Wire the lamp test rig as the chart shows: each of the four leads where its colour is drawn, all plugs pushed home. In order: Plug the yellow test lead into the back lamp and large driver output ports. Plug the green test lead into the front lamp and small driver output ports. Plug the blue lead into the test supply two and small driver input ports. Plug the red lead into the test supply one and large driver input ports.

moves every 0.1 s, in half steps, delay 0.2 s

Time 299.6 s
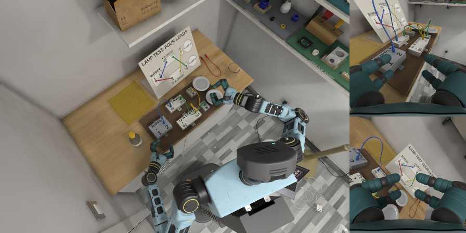C569 R552722374420531551519432571024t519480608i519521609m481520609r481480609e661743339 L491779315533531589594500465060t519538620i519462620m481462620r481538620e501754195

R561382571517502539500m500503502
R557388573509508556500
R553392575502514568500
R550402575495518577500
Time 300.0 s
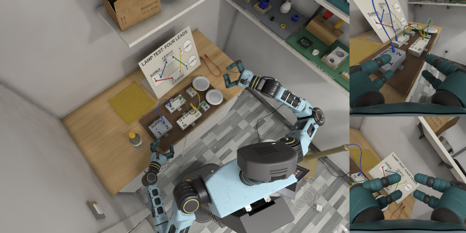C569 R564700387416512552529428563022t519481609i519519609m481519608r481481609e672732336 L491778315533531589594500465060t519538620i519462620m481462620r481538620e501754195

R547414573491522582500
R546430567485524583500
R548448561478526579500
R557470553466530572500
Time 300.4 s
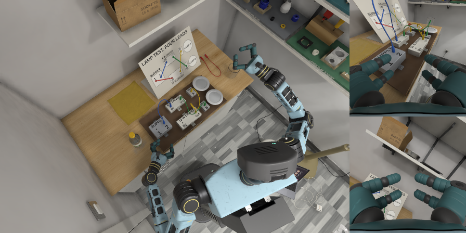C569 R574681401424476561564452560022t519481609i519519609m481520609r481480609e667742336 L491778315533531589594500465060t519538620i519462620m481462620r481538620e501754195

R568494543456534562500
R573530524446536542500
R573562507441536517500
R570590489435534495500e486512489
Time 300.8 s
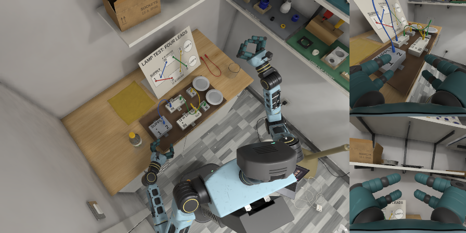C569 R585676410449465579585495552023t519481609i519519609m481520609r481480609e641759336 L491779315533531589594500465060t519538620i519462620m481462620r481538620e501754195

R565604480434530481500
R560612473436528472500
R552608473439524467500
R543584478451518471500
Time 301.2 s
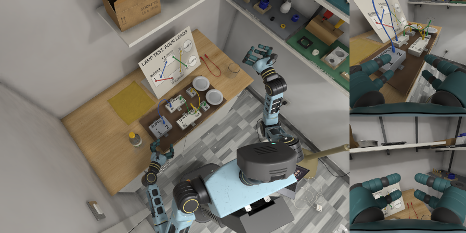C569 R597692409466498594594508534023t519481609i519519609m481520609r481480609e635763333 L491778315533531589594500465060t519538620i519462620m481462620r481538620e501754195

R531556486465512480500
R521530493479508488500
hold
R502502497496502499500
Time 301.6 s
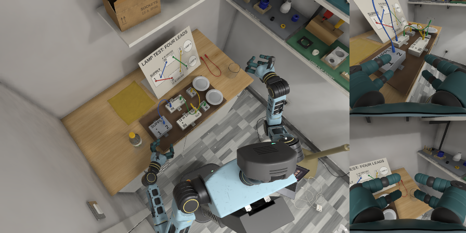C569 R604706406476526594597501524023t519481609i519519609m481520609r481480609e640762334 L491778315533531589594500465060t519538620i519462620m481462620r481538620e501754195

hold
hold
R502500497
R502500497
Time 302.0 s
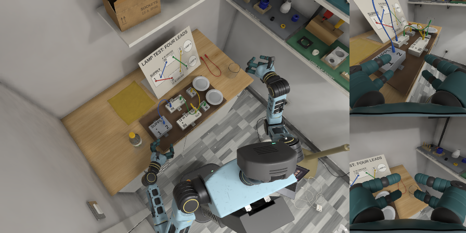C569 R605708406479531593597500522023t519481609i519519609m481520609r481480609e640761335 L491778315533531589594500465060t519538620i519462620m481462620r481538620e501754195

L500498497
hold
hold
L501500496
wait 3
B501496506
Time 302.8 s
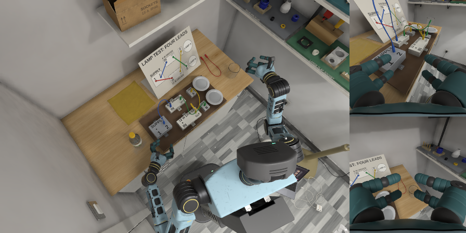C569 R605708406479531593597500522023t519481609i519519609m481520609r481480609e640761335 L491779314533531589594500465060t519538620i519462620m481462620r481538620e501753195

B501489516
B503481528
B504474538
B505467548
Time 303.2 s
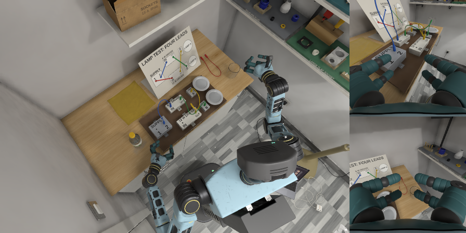C569 R602708407477531592597500524023t519481609i519519609m481520609r481480609e640761337 L491779313531530590594499467060t519538620i519462620m481462620r481538620e504753194

B507461557
B508456565
B509453571
B510450575
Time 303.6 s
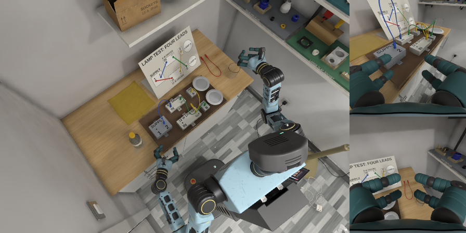C569 R591708418462531587592500540023t519481609i519519609m481520609r481480609e639761353 L496778308516530594599500483060t519538620i519462620m481462620r481538620e525753192

B511448578
L500500503 B510447579
B510448578
B510449575
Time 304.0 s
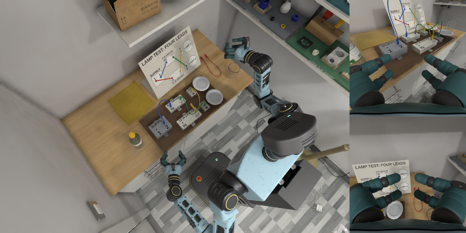C569 R571708431443531576580500560023t519481609i519519609m481520609r481480609e633761377 L503778301494530595600500506060t519538620i519462620m481462620r481538620e557753195

B509452571
B508457565
B507462557
B506467548
